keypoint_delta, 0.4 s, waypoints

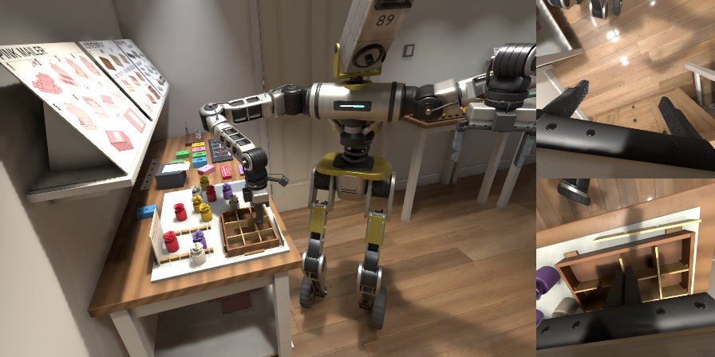R -65 540 759, -2 100 0, 24 0 -97, 2. L 480 294 597, 0 100 0, 92 0 -38, 110. Base. Camera 597, -3 46 89, 100 7 0

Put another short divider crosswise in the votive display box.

R499507499502499497499499506
